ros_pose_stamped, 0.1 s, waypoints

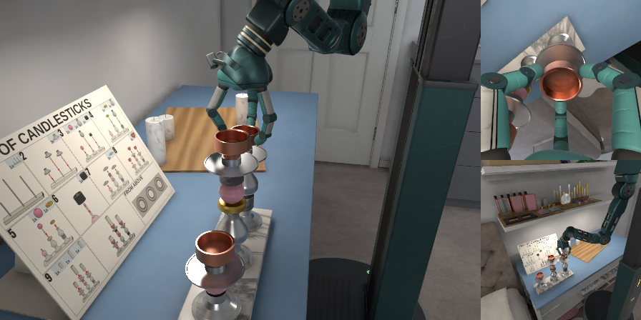R 273 349 991, 0 -1 -100, -88 -47 1, 57, tips 0 -37 153, 32 19 152, -31 18 152. Base. Camera 112 1040 1285, 21 -87 -45, -97 -24 1
pose: {position: {x: 0.2735, y: 0.3492, z: 0.9906}, orientation: {x: 0.858, y: -0.513, z: 0.000, w: 0.003}}
gripper: {position: 0.0569}
thumb: {thumb_x: 0.0000, thumb_y: -0.0367, thumb_z: 0.1527}
index: {index_x: 0.0324, index_y: 0.0187, index_z: 0.1524}
middle: {middle_x: -0.0313, middle_y: 0.0181, middle_z: 0.1522}
base: {forward: 0.0000, left: 0.0000, turn_left: 0.000}

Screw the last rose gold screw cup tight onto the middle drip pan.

pose: {position: {x: 0.2742, y: 0.3502, z: 0.9896}, orientation: {x: 0.863, y: -0.505, z: -0.003, w: 0.000}}
gripper: {position: 0.0553}
thumb: {thumb_x: 0.0000, thumb_y: -0.0347, thumb_z: 0.1527}
index: {index_x: 0.0314, index_y: 0.0177, index_z: 0.1524}
middle: {middle_x: -0.0303, middle_y: 0.0171, middle_z: 0.1522}
base: {forward: -0.0001, left: 0.0000, turn_left: 0.000}
